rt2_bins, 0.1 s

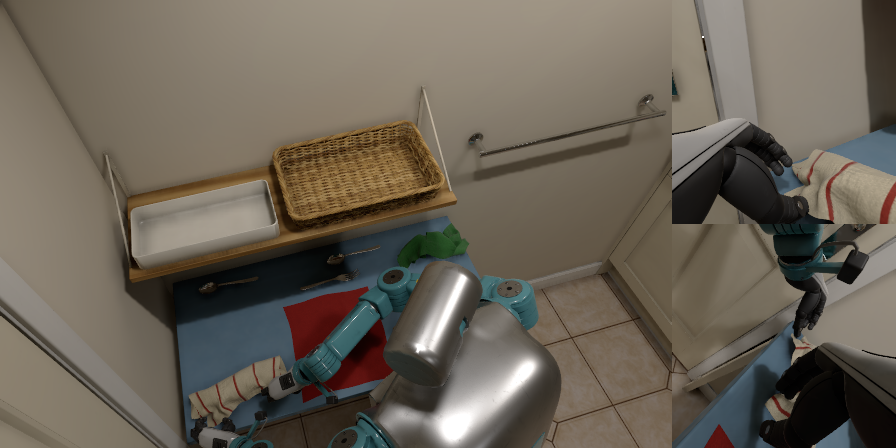R 389 218 48, 22 -9 -97, 41 91 1, 38, tips 15 20 124, 21 74 125, 4 74 125. L 451 401 48, 64 -22 -74, -54 -81 -23, 38, tips 15 -20 124, 21 -73 125, 4 -73 125. Base. Camera -86 397 1386, 48 -39 -79, -67 -75 -3

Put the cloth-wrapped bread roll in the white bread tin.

0 127 126 131 131 133 124 147 128 128 128 128 128 128 128 129 128 127 128 131 131 133 126 147 128 128 128 128 128 128 128 128 128 128 128 128
